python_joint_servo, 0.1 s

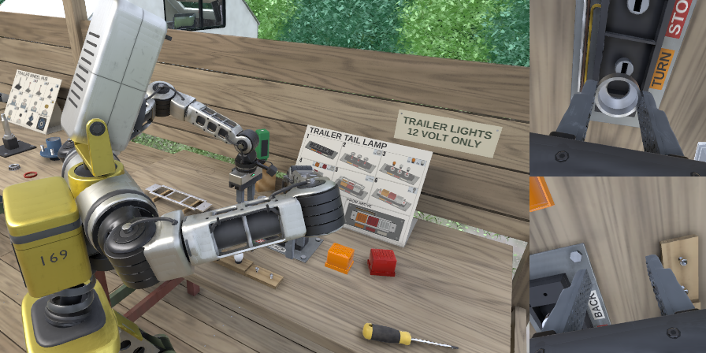R joints 106 28 -115 92 -76 72 -56, 473 -117 894, 1 0 -100, -91 -42 -1, 54. L joints 111 29 -122 92 -72 69 -13, 476 142 900, 0 1 -100, -93 -37 0, 40. Torso joints 367. Base. Camera -74 -745 1514, 51 73 -44, 83 -56 3
right.servo_j([1.843, 0.482, -2.009, 1.606, -1.332, 1.257, -0.973])
right.gripper.move(0.054)
left.servo_j([1.935, 0.505, -2.127, 1.613, -1.250, 1.208, -0.230])
left.gripper.move(0.040)
torso.move(0.367)
base.move(0.000, 0.000, 0.000)

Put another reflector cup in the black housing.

left.servo_j([1.899, 0.479, -2.133, 1.605, -1.267, 1.169, -0.161])
left.gripper.move(0.030)
